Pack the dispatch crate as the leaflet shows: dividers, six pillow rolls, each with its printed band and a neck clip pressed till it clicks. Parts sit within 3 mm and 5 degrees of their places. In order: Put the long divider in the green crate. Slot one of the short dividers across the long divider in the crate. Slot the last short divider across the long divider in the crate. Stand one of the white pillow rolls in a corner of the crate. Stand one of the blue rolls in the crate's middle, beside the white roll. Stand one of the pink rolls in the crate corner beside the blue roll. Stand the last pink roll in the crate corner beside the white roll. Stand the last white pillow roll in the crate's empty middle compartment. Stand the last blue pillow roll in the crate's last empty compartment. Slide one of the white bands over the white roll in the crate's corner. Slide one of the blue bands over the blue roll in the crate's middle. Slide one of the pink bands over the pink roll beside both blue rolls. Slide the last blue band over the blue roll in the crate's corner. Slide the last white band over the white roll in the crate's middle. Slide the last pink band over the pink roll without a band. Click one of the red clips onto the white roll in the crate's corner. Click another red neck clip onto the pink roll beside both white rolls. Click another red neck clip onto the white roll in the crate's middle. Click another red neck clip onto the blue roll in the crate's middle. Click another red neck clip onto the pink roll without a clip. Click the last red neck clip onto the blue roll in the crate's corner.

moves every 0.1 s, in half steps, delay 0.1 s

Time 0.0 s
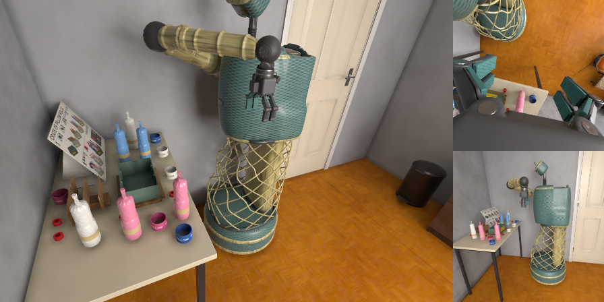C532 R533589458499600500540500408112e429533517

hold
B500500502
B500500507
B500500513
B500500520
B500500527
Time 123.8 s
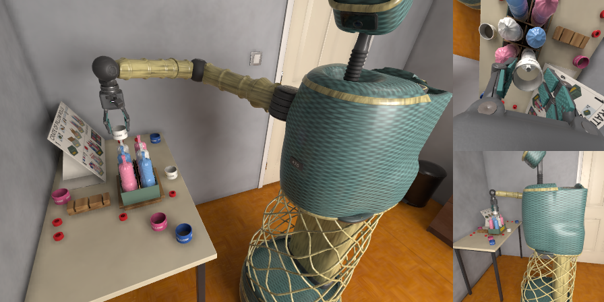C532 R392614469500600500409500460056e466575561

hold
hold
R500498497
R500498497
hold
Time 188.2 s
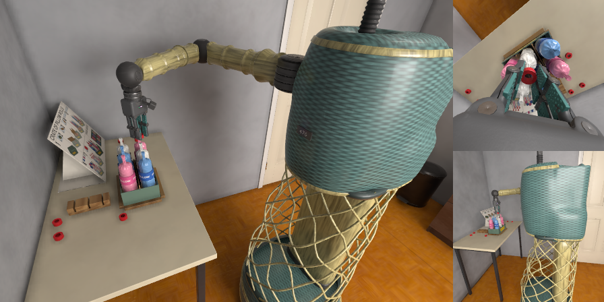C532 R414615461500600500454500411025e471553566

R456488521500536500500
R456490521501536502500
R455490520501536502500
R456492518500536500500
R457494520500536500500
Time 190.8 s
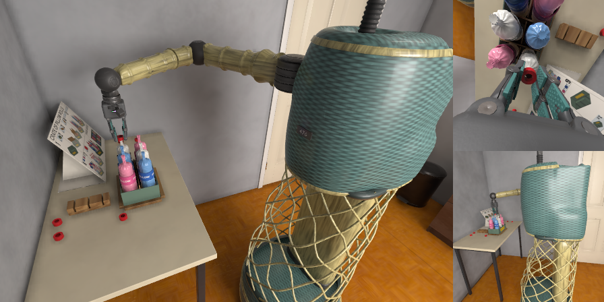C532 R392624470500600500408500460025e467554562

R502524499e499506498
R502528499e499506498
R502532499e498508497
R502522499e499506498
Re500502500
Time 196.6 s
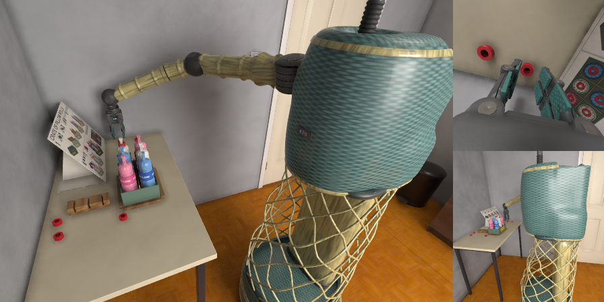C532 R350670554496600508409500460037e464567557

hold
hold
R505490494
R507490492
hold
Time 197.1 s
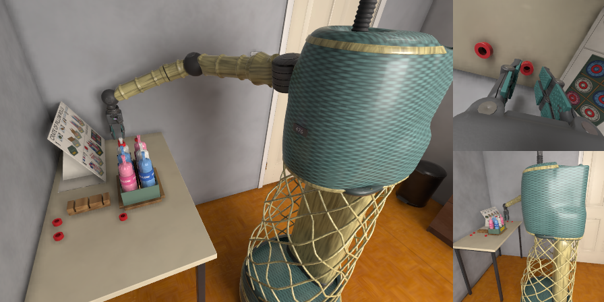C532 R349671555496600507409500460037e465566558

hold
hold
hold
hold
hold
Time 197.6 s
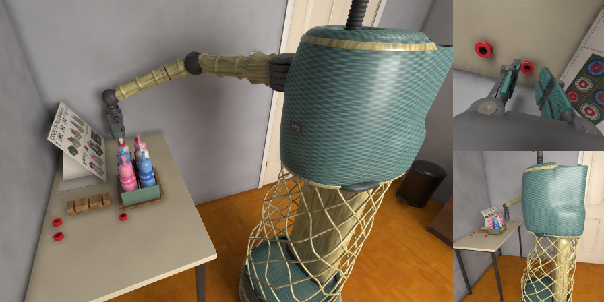C532 R349670555496600507409499460037e467564561

hold
R507496492
R508496491
R510496493
R506498495
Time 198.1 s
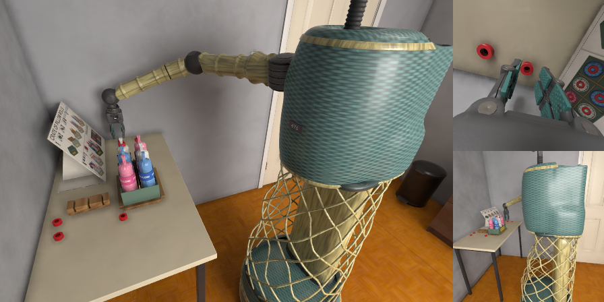C532 R350669554495600508409499460037e467563562

hold
hold
hold
R504506499498500497507
R503512500495500496500
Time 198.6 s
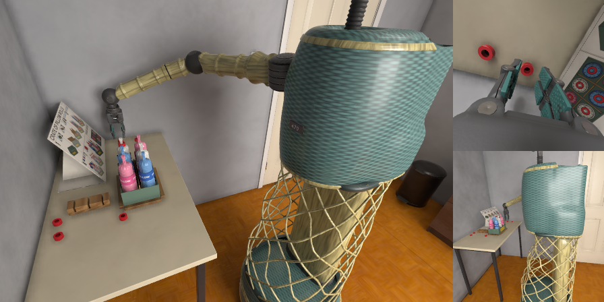C532 R350669554496600508409499460037e468563562

R503518500495500496500
R504522502495500496500
R504522502495500496500
R503520500495500496500
R503520498495500496500
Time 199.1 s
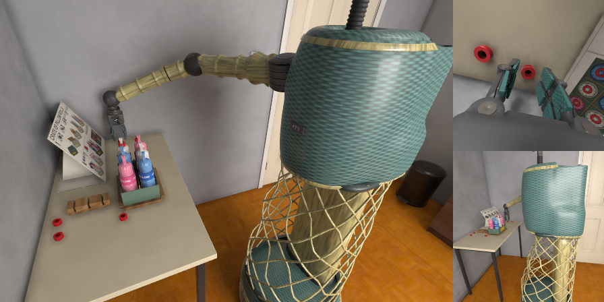C532 R350674555498600503408499460044e466565560

R503518498
R505514496499500498500
R505508496
hold
R502500496
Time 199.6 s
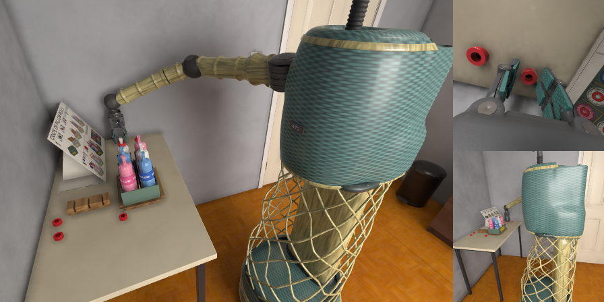C532 R350678555500600500408500460044e465568558

hold
R505498494
hold
hold
R504498495499500498474
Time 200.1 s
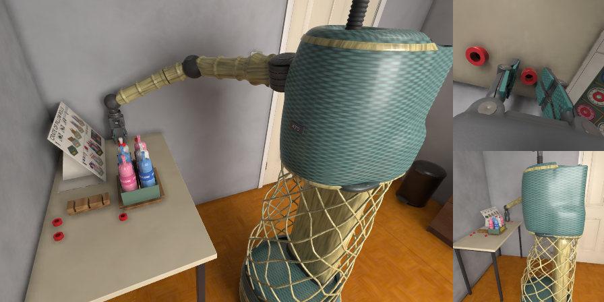C532 R350679555499600500408499460044e464568558

hold
hold
hold
hold
hold
R507480490502500499490
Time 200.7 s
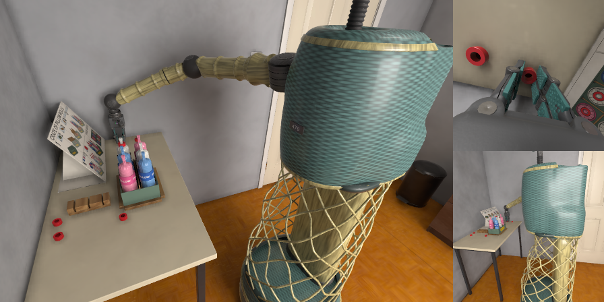C532 R350678556500600499408499460025e464568558

R511458484
R517438477
R526428465
R535424453
R540424444
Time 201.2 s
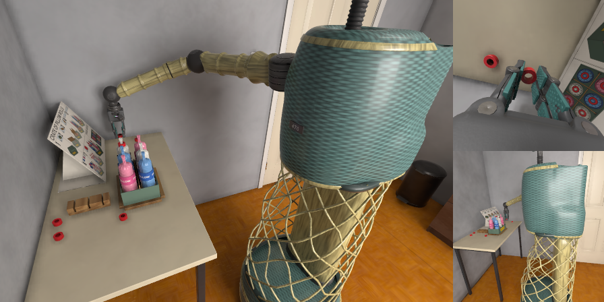C532 R354664550499600500408499460025e469562564

R544426439
R547430436
R550434434
R551436431
R551440428
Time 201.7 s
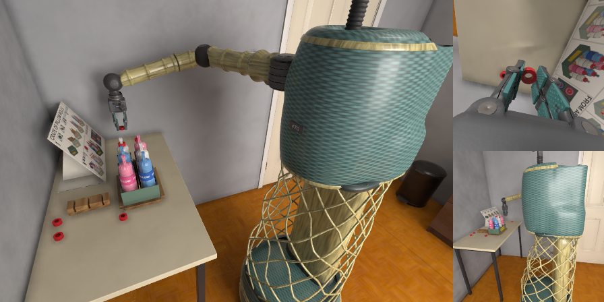C532 R367644534498600500408499460025e478556573

R551444428
R552446427
R551448425
R553452424
R553454424
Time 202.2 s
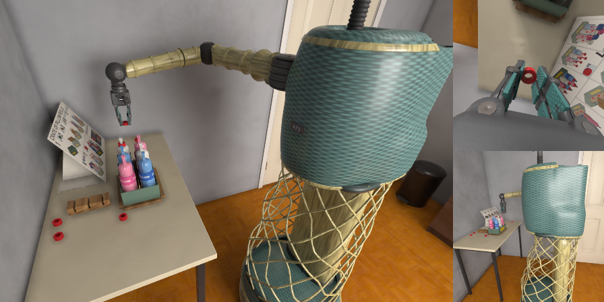C532 R381628515499600500408499460025e482554577

R553456424
R554458423499498498500
R556466425
R552474427
R546486435
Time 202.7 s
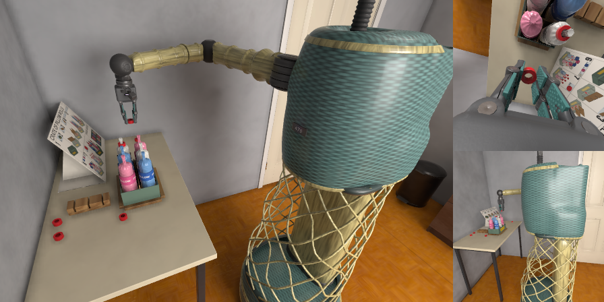C532 R396615494498600500409499460025e482552576

R539498445
R531504458
R522506473
R513506487
R506506498
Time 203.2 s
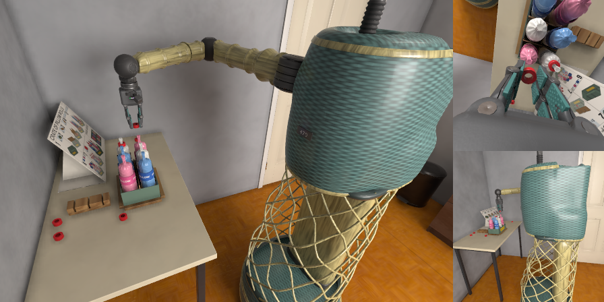C532 R407613479499600501409499459025e480551575

R501506502
hold
hold
R504494489
hold
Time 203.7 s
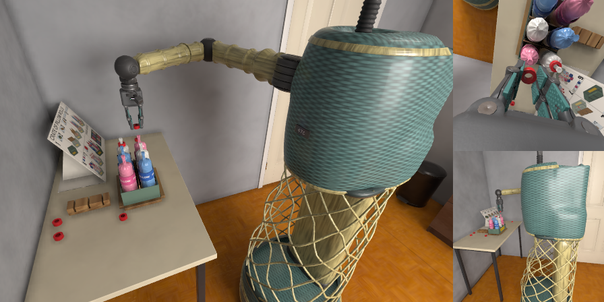C532 R406614481500600499408499460025e480551574

hold
R503498498
R503500500
hold
hold
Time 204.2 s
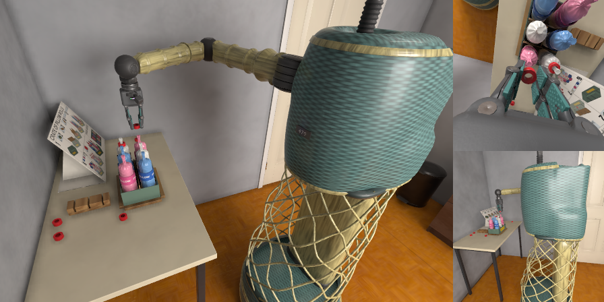C532 R407614479499600500409499459025e480551574

hold
hold
Re499512498
hold
hold
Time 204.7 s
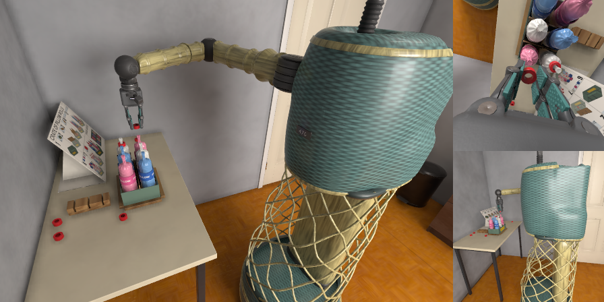C532 R407614480500600500409500460025e480552575

hold
hold
hold
hold
hold
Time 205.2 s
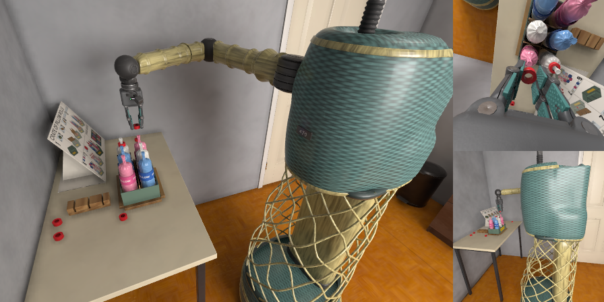C532 R407614479499600500409499460025e480552574

hold
hold
hold
hold
hold
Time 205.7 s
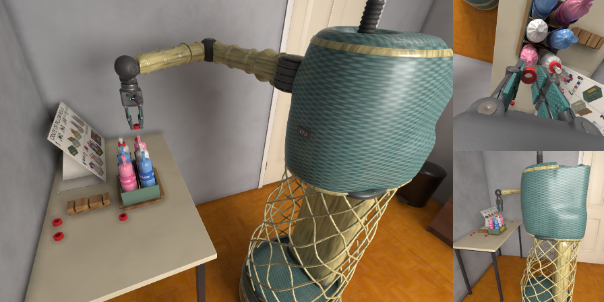C532 R407614480500600500409500460025e480552575

R500498500
R497500502
R497502502
hold
hold
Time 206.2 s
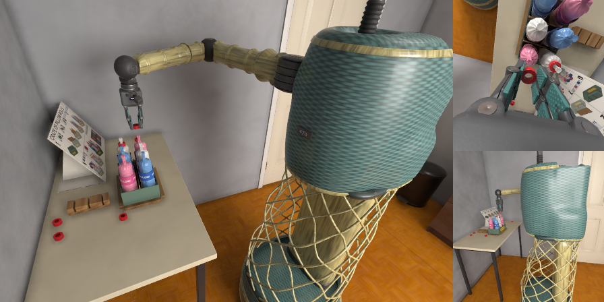C532 R406615480500600500409500460025e480552575

R503498498
R505500496
R509514488
R511528479
R509532483
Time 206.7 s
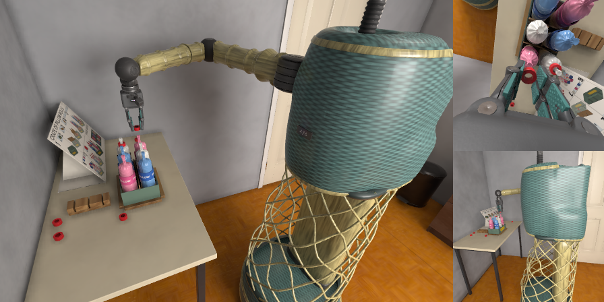C532 R407617479500600500409500460025e480552574

R506530491
R503528498500500500500
R502530499
R502528499
R502524499
